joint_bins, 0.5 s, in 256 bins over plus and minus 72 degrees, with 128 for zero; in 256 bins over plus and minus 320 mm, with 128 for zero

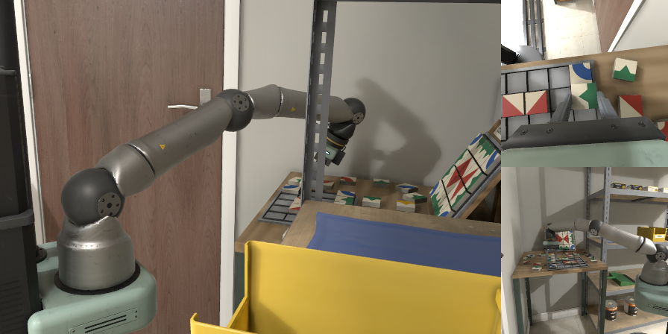R joints -13 64 -35 41 49 99 44, 696 93 45, -24 35 -91, 81 59 1, 47. Torso joints 405. Base. Camera -231 -885 443, 56 78 -27, 82 -58 3

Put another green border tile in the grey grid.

128 129 128 128 127 127 126 86 128 128 128 128
